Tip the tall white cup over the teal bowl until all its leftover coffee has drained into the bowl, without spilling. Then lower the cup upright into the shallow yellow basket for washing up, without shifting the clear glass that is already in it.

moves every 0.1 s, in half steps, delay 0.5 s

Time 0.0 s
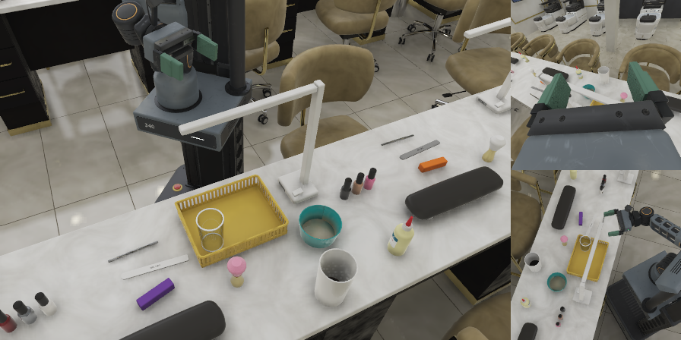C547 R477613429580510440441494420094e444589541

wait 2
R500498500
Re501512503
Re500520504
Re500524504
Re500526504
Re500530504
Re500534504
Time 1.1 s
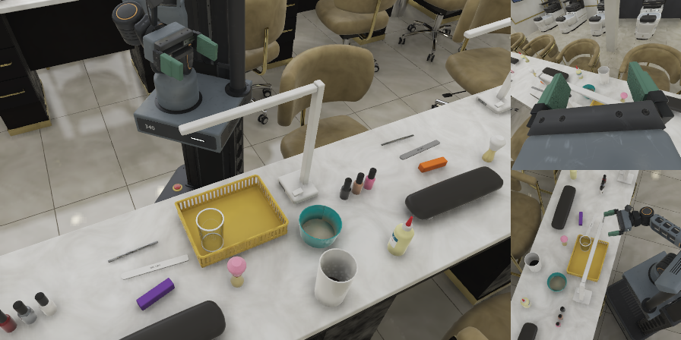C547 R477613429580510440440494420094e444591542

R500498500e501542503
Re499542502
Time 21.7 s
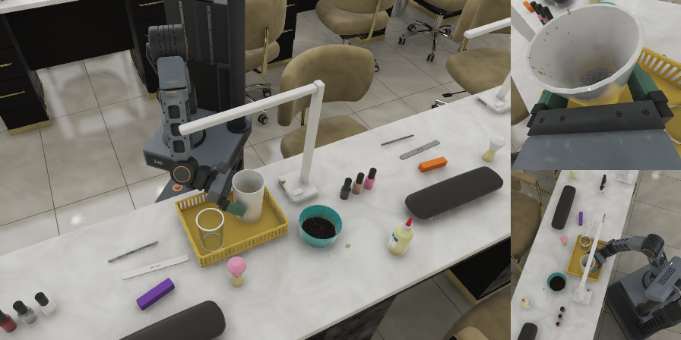C547 R503721427592531476475500403094e449637487

R435450516
R451460512
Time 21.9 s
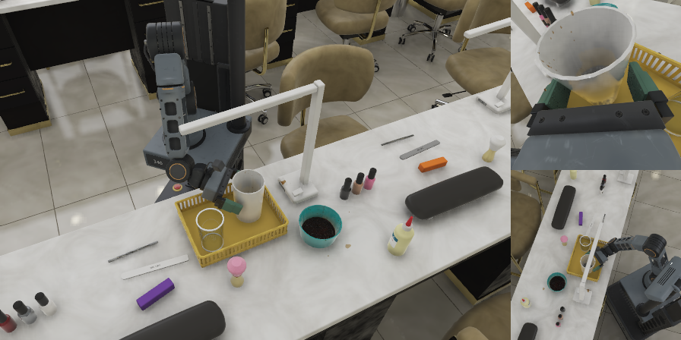C547 R500719428592531476475500403094e447636488

R468472508
R483484504
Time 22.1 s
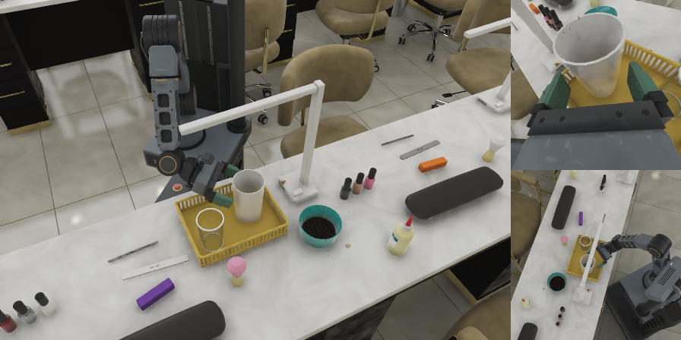C547 R493714430592531476475500403094e444634493

R493492501
hold
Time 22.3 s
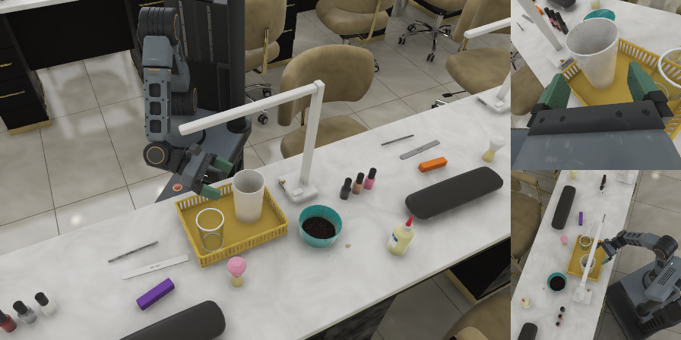C547 R485709432592531476475499403094e442632500

hold
hold
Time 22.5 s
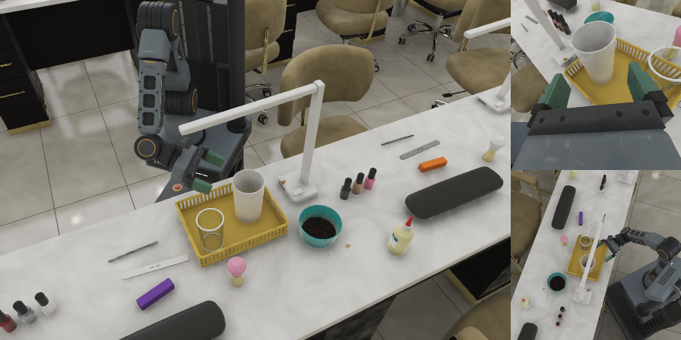C547 R480705433592531476475500403094e441631505

hold
hold
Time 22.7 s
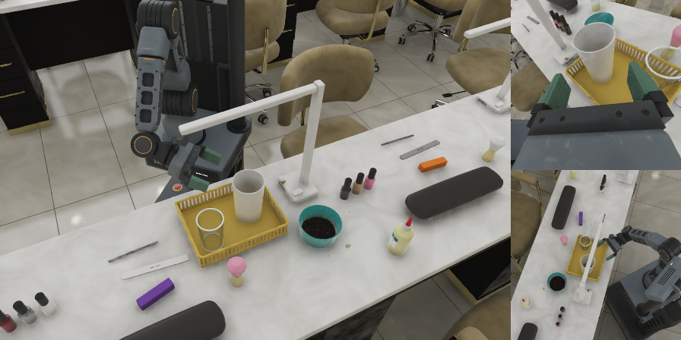C547 R479703433592531476475500403094e440630506

hold
hold
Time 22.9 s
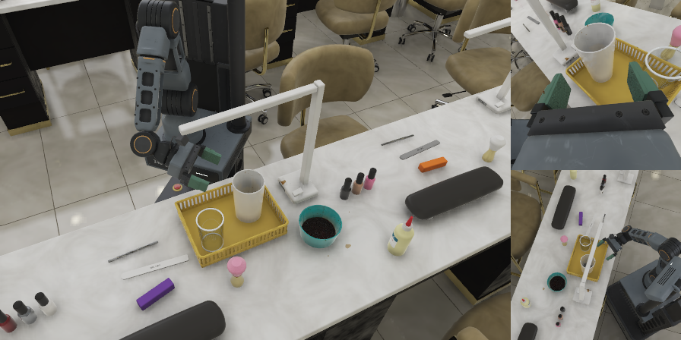C547 R479703433592531476475500403094e440630507

hold
hold
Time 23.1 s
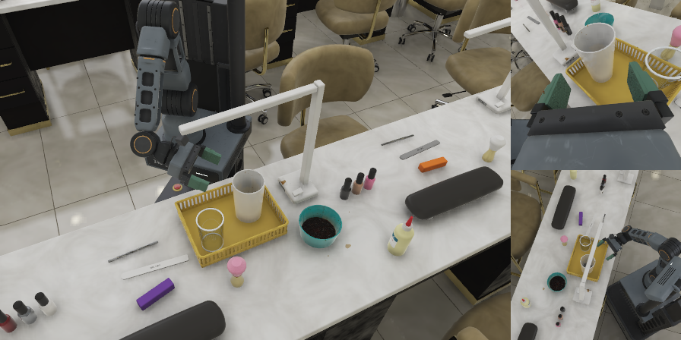C547 R479703433592531476475500403094e440630507

hold
hold
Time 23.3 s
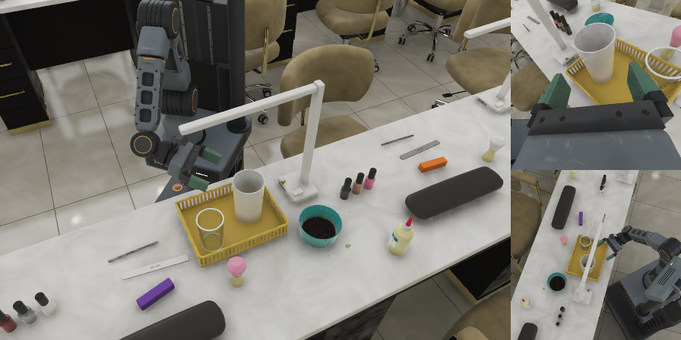C547 R479703433592531476475500403094e440630507

hold
hold
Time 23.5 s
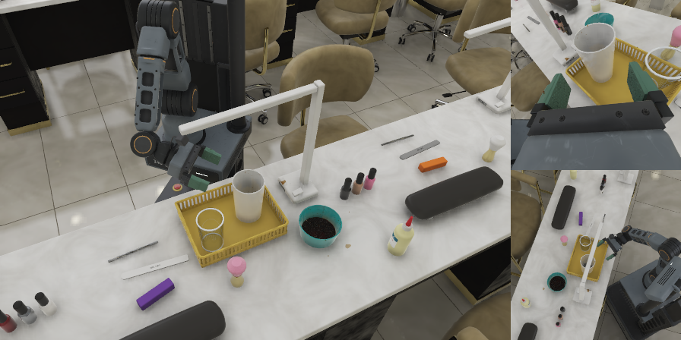C547 R479703433592531476475500403094e440630507

hold
hold
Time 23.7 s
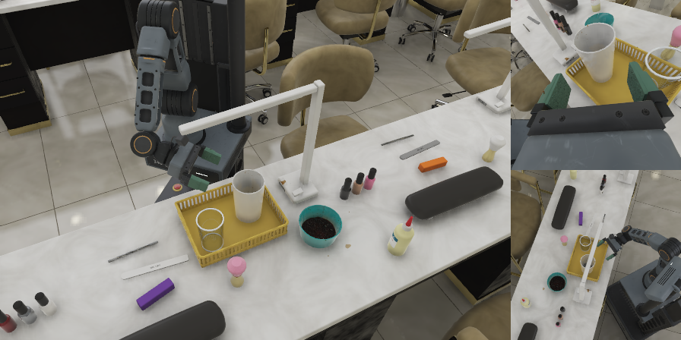C547 R479703433592531476475500403094e440630507

hold
hold
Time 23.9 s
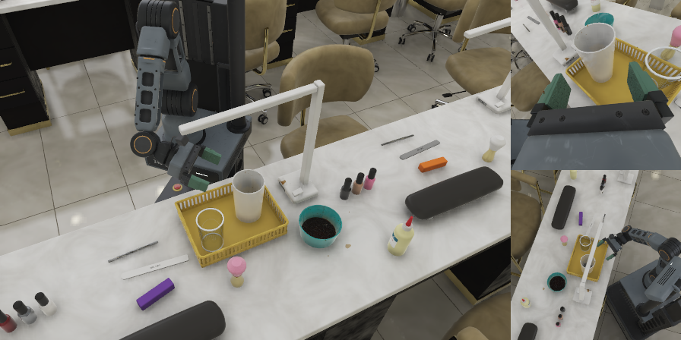C547 R479703433592531476475500403094e440630507

hold
hold
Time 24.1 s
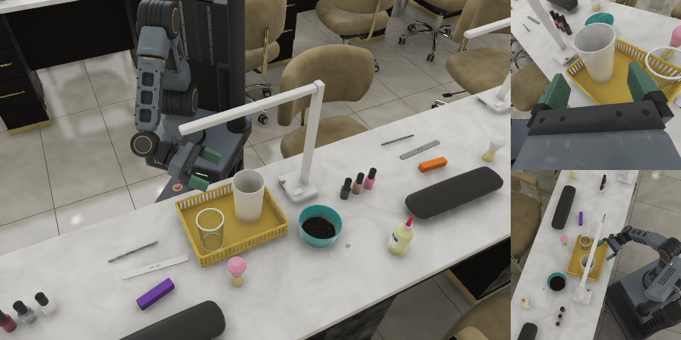C547 R479703433592531476475500403094e440630507

hold
hold
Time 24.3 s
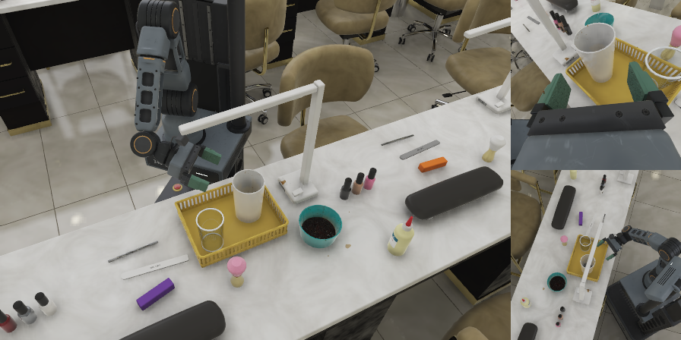C547 R479703433592531476475500403094e440630507

hold
hold
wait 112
done
